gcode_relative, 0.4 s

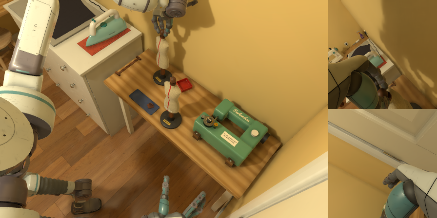R 641 -82 1022, 50 86 12, 86 -50 1, 119, tips 21 -14 152, 30 130 154, 6 130 155. L 640 653 1123, 0 -1 -100, 54 -84 0, 18, tips 22 -38 153, 34 -75 155, 9 -77 154. Base. Camera 544 -291 1930, 6 52 -85, 99 -10 0

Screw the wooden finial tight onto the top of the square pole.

T2 G91 G1 X-1.2 Y1.4 Z-1.3 A0.0 B0.0 C-31.2 S2.7
